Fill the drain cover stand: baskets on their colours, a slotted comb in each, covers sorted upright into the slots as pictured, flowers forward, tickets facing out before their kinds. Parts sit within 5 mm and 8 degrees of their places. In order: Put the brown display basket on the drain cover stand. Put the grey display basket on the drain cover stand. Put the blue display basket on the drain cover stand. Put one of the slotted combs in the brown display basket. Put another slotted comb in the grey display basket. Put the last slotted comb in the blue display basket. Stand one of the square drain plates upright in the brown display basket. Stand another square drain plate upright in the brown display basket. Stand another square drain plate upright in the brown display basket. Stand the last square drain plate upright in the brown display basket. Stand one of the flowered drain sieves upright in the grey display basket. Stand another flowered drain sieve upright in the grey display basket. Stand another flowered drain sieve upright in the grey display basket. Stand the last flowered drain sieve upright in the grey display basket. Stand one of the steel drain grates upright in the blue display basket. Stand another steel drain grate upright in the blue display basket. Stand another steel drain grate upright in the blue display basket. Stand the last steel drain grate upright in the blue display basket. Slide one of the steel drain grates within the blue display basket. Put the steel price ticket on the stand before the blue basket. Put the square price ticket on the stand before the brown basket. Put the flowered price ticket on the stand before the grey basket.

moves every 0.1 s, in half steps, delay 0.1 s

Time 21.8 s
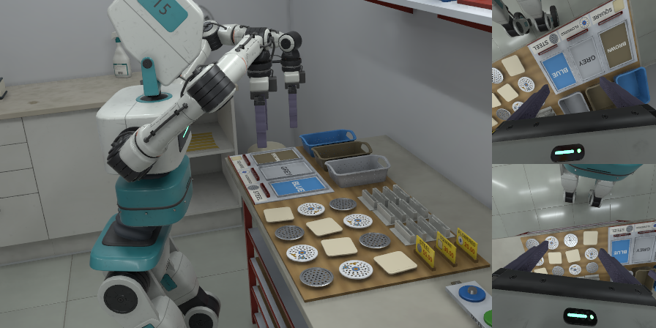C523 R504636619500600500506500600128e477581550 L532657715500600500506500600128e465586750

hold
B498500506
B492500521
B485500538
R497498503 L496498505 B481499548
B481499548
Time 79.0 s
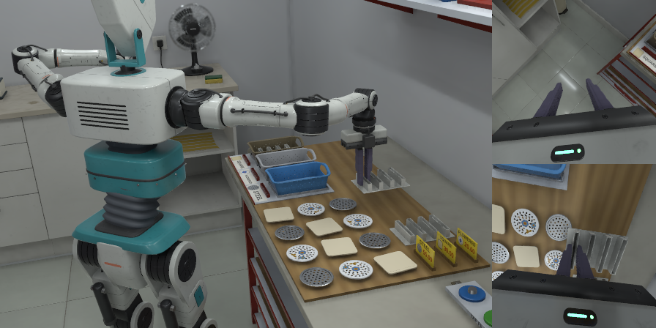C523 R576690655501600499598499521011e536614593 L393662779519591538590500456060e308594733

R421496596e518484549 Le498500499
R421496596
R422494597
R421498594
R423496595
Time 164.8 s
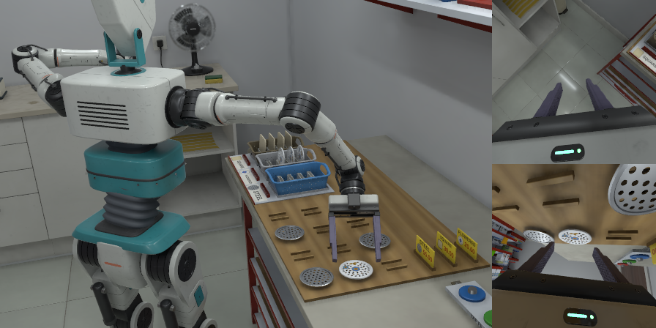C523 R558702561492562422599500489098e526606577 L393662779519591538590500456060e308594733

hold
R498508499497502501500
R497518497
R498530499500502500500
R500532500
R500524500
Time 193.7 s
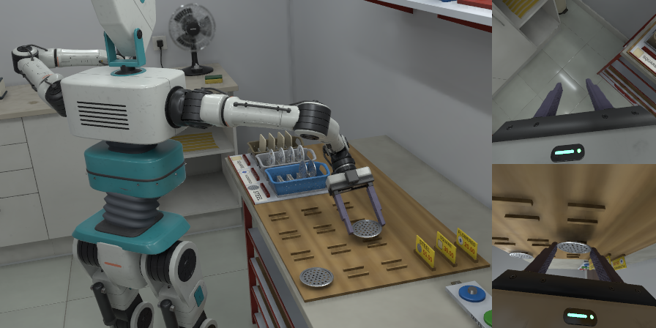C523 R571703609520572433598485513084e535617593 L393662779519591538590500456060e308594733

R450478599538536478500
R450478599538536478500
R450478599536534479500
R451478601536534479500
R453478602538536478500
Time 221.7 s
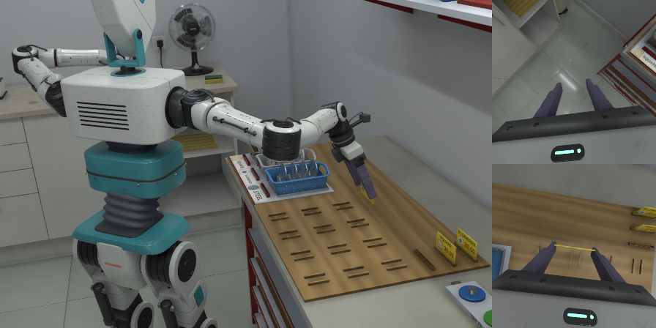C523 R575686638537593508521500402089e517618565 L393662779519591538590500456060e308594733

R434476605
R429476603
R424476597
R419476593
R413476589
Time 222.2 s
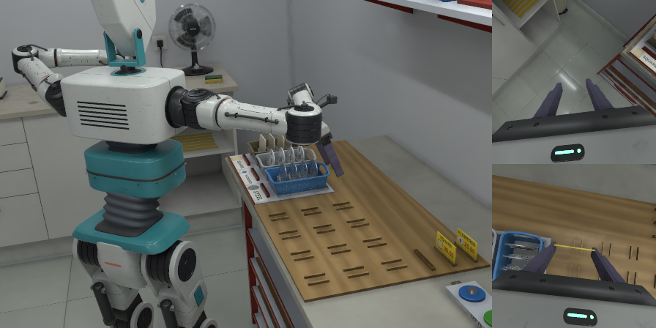C523 R554679665537593508521500402089e532615584 L393662779519591538590500456060e308594733

R408476583
R402476576
R396478570e529476616
R392478559e519470619
R392480549e506466618
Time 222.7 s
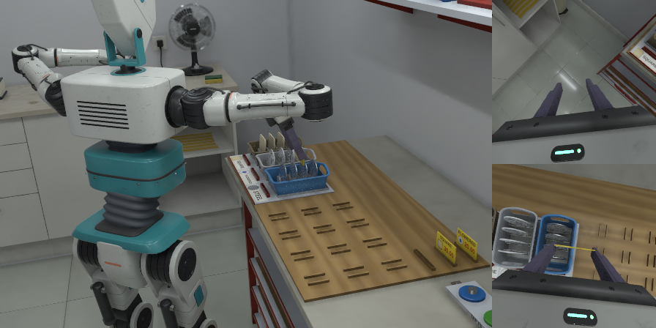C523 R527673684537592508521500402089e540608615 L393662779519591538590500456060e308593733

R401486535e499478604
R415498526e494488590
R433532517e490504576
R451570511e492522559
R469598508
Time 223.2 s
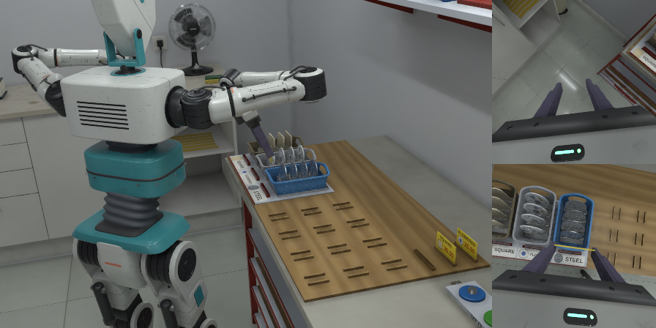C523 R506678690537593508521500402089e539607638 L393662779519591538590500456060e308594733

R483608504
R491594501
R496568500
R500536500
R500514500
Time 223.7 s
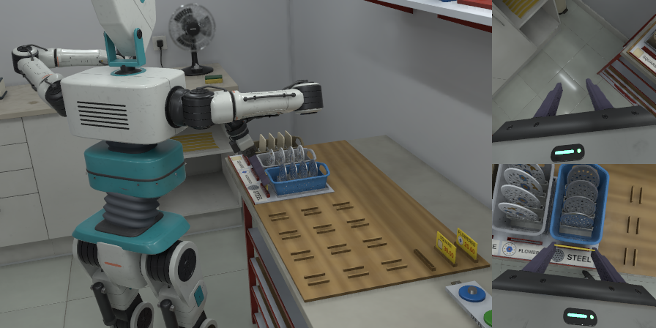C523 R503700691537593508521500402089e537618643 L393662779519591538590500456060e308594733

hold
hold
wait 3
R503502499
R503508499
R501512498
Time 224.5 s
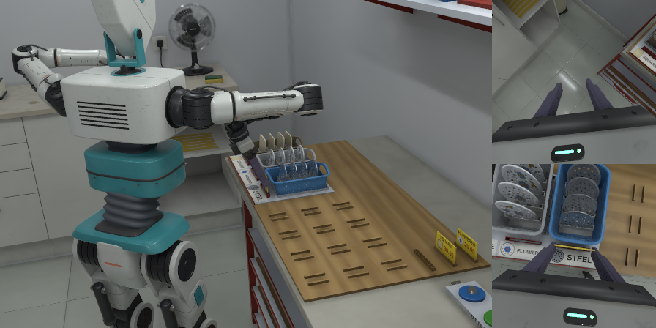C523 R503701691537593508521500402089e537618643 L393662779519591538590500456060e308594733

R500512500
R500510500e498498506
R500510500
R500510500
R500508500500496500500
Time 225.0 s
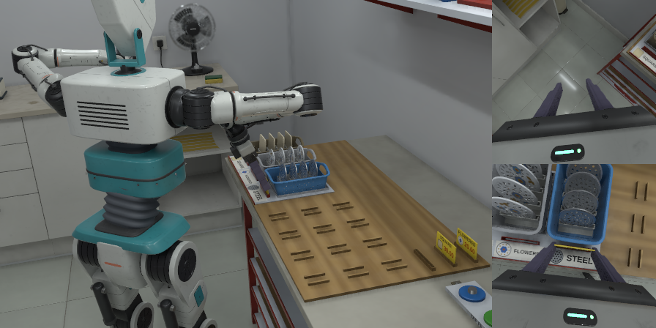C523 R503704691537593508521500402089e537619644 L393662779519591538590500456060e308594733

R500504500500494500510
R498502499500496500508
hold
hold
hold
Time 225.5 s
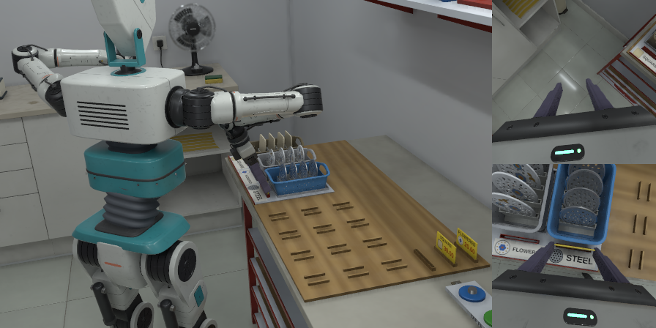C523 R503704691537593509524500403099e537619643 L393662779519591538590500456060e308594733

hold
hold
hold
hold
hold
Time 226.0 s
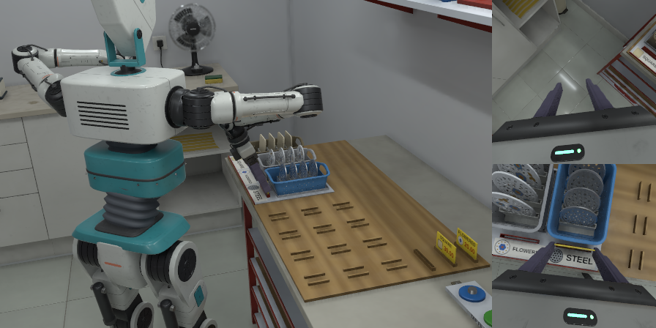C523 R503704691537593509524500403097e537619643 L393662779519591538590500456060e308594733

hold
hold
hold
R496488499
R490472498
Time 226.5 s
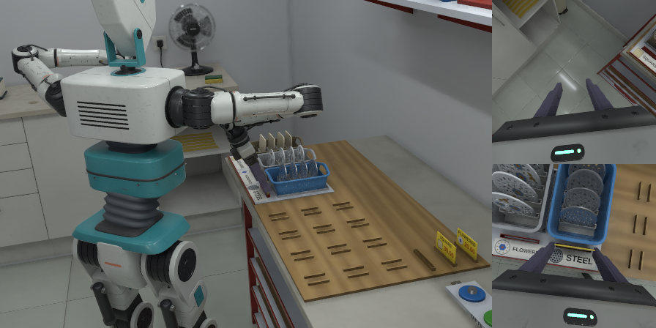C523 R503704691537593509524500403097e537619643 L393662779519591538590500456060e308594733

R488454498
R491440496500500500505
R503420497
R521408495499500497500e510452468
R549430491e510462446
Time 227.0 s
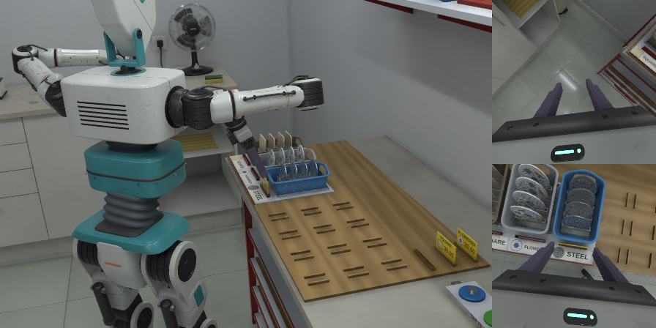C523 R503685690537592509524500403102e538611640 L393662779519591538590500456060e308594733

R573462487e511480421
R598490478501502498500
R615506469
R620514456
R617514446499500497500
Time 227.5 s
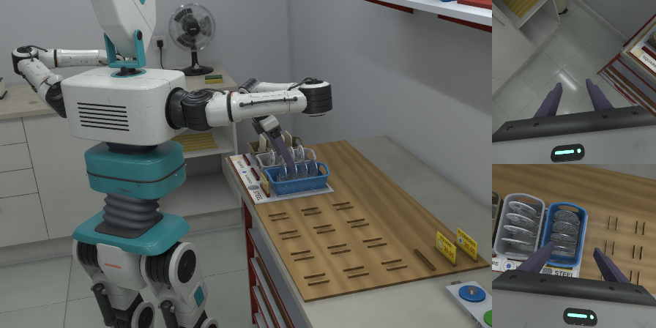C523 R530682683538592509523500403102e540611611 L393662779519591538590500456060e308594733

R612514436500500496500
R606514429
R601512421501500496500
R597512415
R592514411500502496500
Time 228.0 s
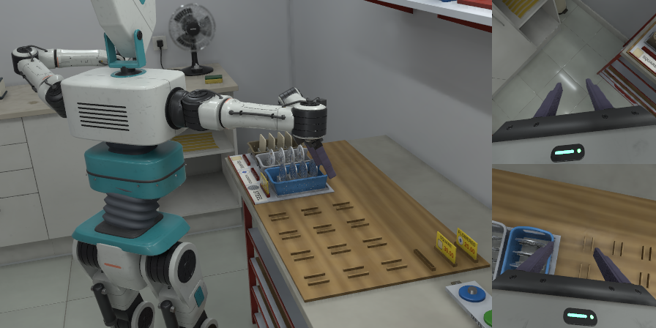C523 R559685663539591510523500403102e530616582 L393662779519591538590500456060e308594733

R587514407500502496500
R580514402e446512434
R577514399501500496500
R573514397
R570514394499500497500
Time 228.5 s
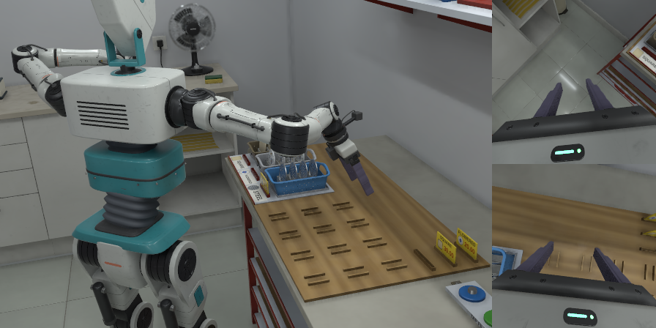C523 R581689637542590510523501403102e517618565 L393662779519591538590500456060e308594733

R567512393500502496500e461510468
R565512390e467512475
R562514389e472504479
R558514387499500497500e480504486
R556512387e483506489
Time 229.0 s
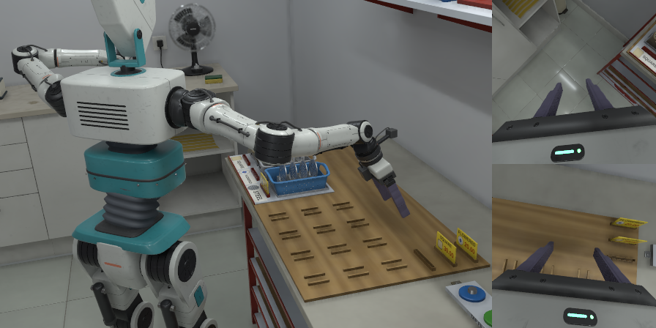C523 R599693607544589510522500402102e509619559 L393662779519591538590500456060e308594733

R554512386500500496500e491508495
R552514385e499518502
R548514392499502497500
R540516412
R529514436499500497500
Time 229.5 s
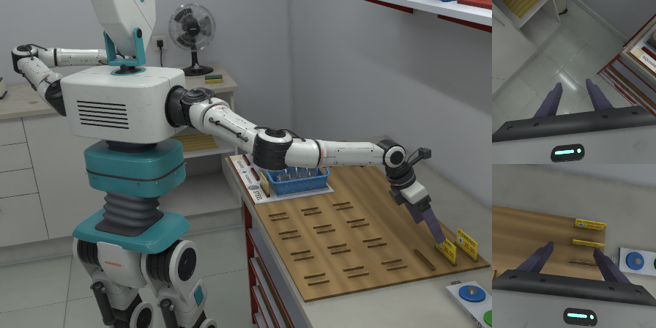C523 R613697578545589510521500402102e510623560 L393662779519591538590500456060e308593733

R515508465
R507504488
hold
hold
hold
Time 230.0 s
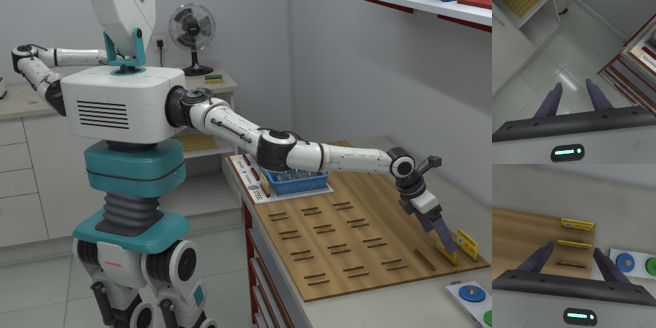C523 R615698574546588510522500402102e511624561 L393662779519591538590500456060e308593733

hold
R504510501
R508520501
R514528503
R516532502
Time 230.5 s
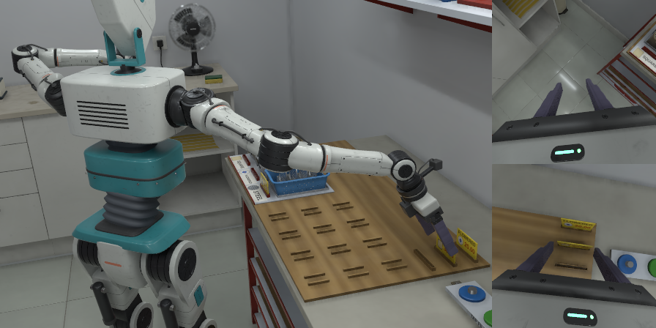C523 R617702574546588510521500402102e513625563 L393662779519591538590500456060e308593733

R512522502
R506510500
hold
R500500500
hold
R500500500500502500474
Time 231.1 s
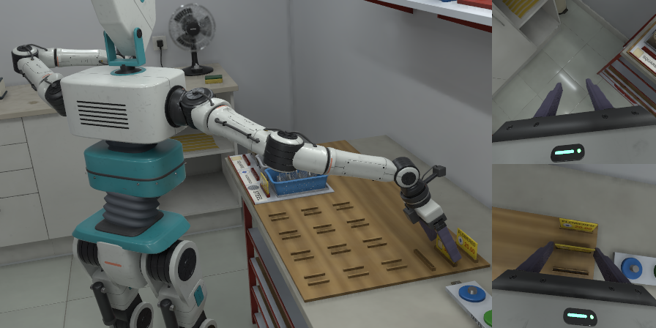C523 R619705574546588510521500402102e515626565 L393662779519591538590500456060e308593733

R500500500
hold
hold
hold
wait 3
R500486500
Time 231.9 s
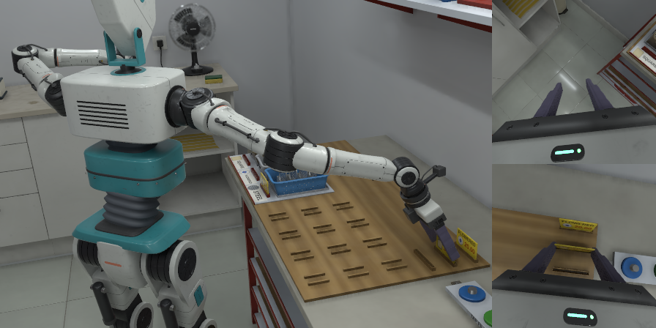C523 R619705574546588510521500402089e515626565 L393662779519591538590500456060e308593733

R497470501e495496492
R491460512
R481460527
R463466559
R444474586e466482472
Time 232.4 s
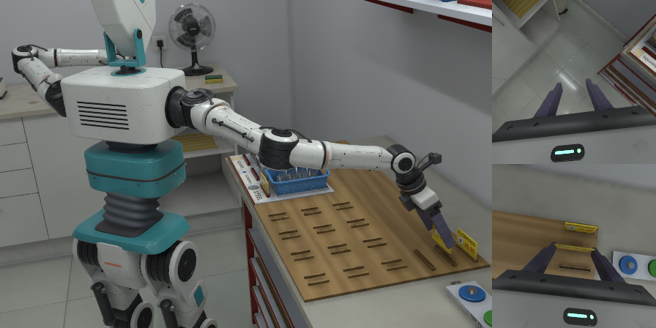C523 R614696581546588509521499402089e510622560 L393662779519591538590500456060e308594733

R434480601e470488478
R429482608e477486483
R426484611e490486492
R426486611e500496500
R428484612e509496505
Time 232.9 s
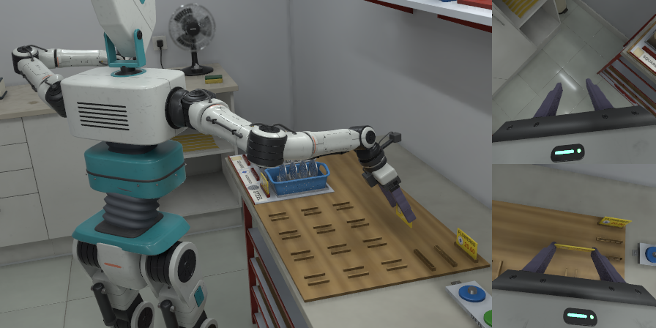C523 R594691609547588509520499402089e505619556 L393662779519591538590500456060e308594733

R426488609e519494512
R428486610e531496520
R428486610e541498528
R428484612e550500538
R426486609
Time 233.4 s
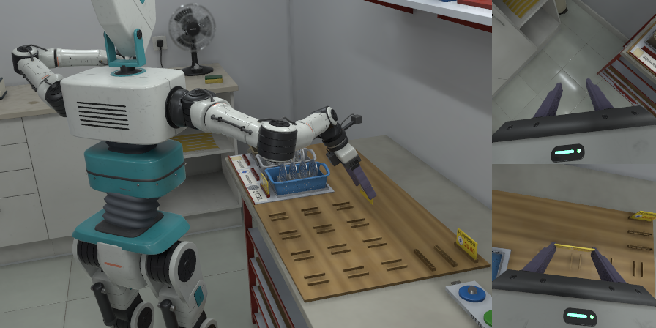C523 R574687638546588509521499402089e514618563 L393662779519591538590500456060e308594733

R428484610
R427486607
R429484608
R428484610
R428484610
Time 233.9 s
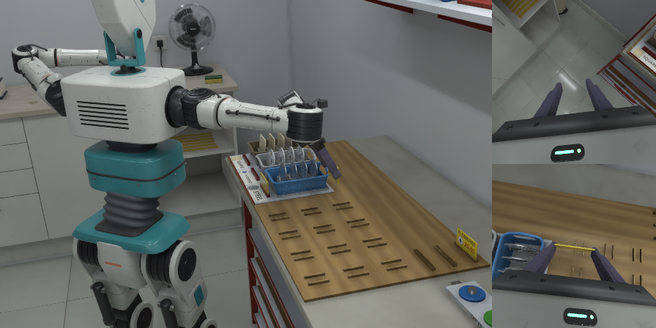C523 R554682668546588509521499402089e533614588 L393662779519591538590500456060e308594733

R426484609
R426484609e535480639
R426486609e521474643
R428484610e505478643
R428482610e492484638
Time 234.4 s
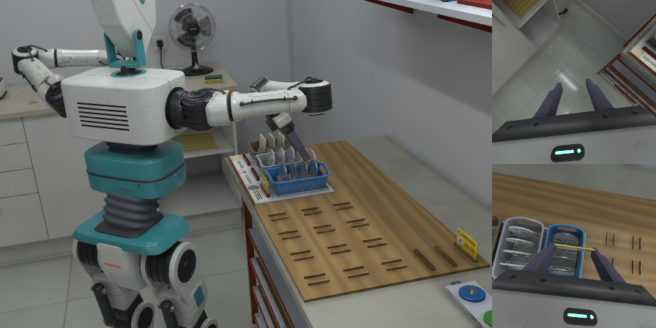C523 R533678697546588509520499402089e540609627 L393662779519591538590500456060e308594733

R426484609502498501500e477486634
R426486609e464488628
R426484611e454492621
R426482611e443492615
R426484609e433492607
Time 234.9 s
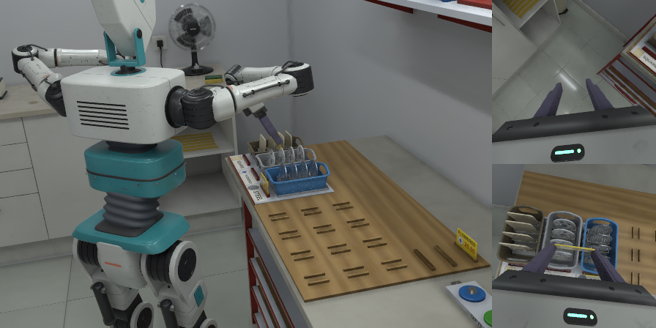C523 R513673726546588509520499402089e529606662 L393662779519591538590500456060e308593733

R426486609
R428486610
R430494604
R439524592
R452558576
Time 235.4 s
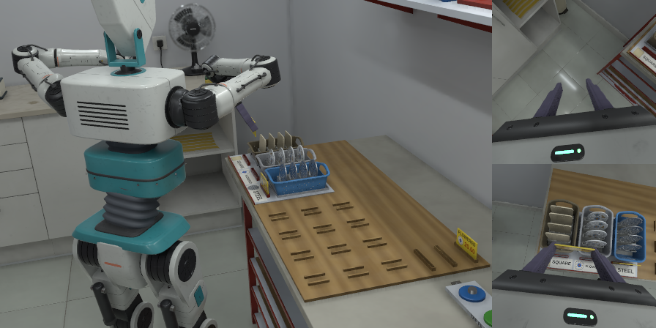C523 R493673754546588509520499402089e505607686 L393662779519591538590500456060e308594733

R469594553
R483610534
R494600517
R500576506
R502544501
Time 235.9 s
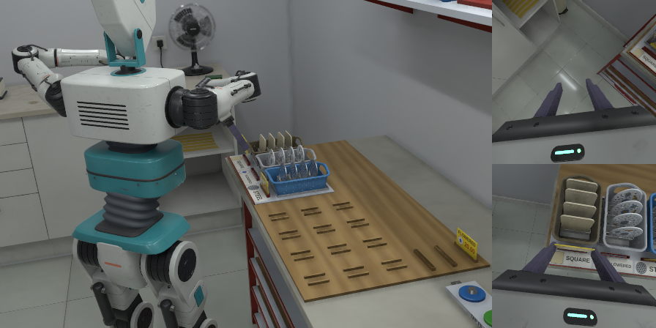C523 R488697762546588510521500402089e493621692 L393662779519591538590500456060e308594733

R502518501
hold
hold
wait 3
R502502501
R502506501
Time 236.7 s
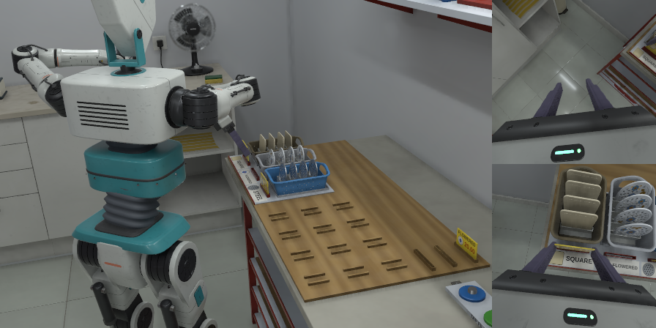C523 R488700762546588510521500402089e493622692 L393662779519591538590500456060e308594733

R503510499500502500500
R502512501
R500512500
R500512500
R500512500500498500500
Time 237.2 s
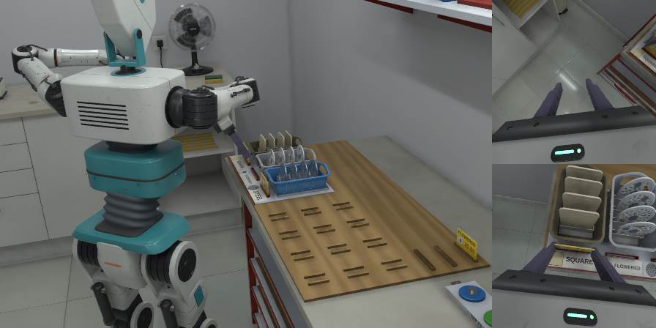C523 R489703762546588510520500402089e493624692 L393662779519591538590500456060e308594733

R500508500500494500500
R501504498500494500510
R503502499500498500508
hold
hold
R502500501500498500500
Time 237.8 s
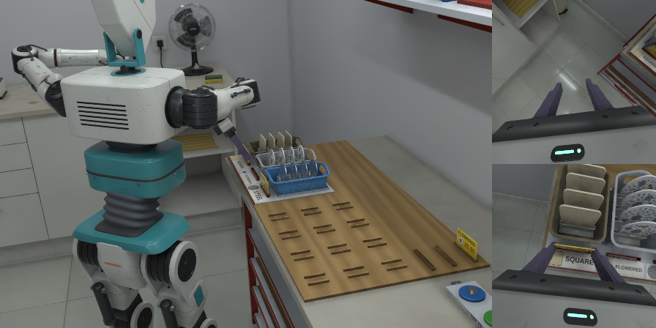C523 R488704762546588511523500403089e493624692 L393662779519591538590500456060e308594733

hold
hold
hold
hold
hold
